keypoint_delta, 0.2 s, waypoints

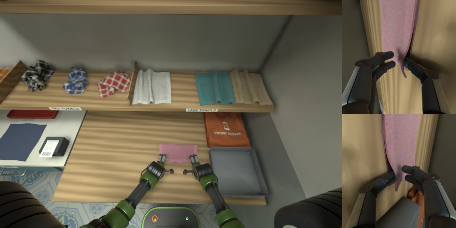R 136 979 340, -13 63 77, -10 -78 62, 13, tips 0 -13 144, 12 14 146, -12 20 146. L -52 980 346, 14 62 77, -11 78 -61, 12, tips 0 13 144, 12 -19 146, -12 -14 146. Base. Head 0 54. Camera 1013, 0 81 58, 100 0 0

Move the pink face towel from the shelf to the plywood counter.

R499498496501508495499489508t500492501i500506500m500500500 L500498496499508493502489508t500510501i500500500m500494500 B500500500 E504500
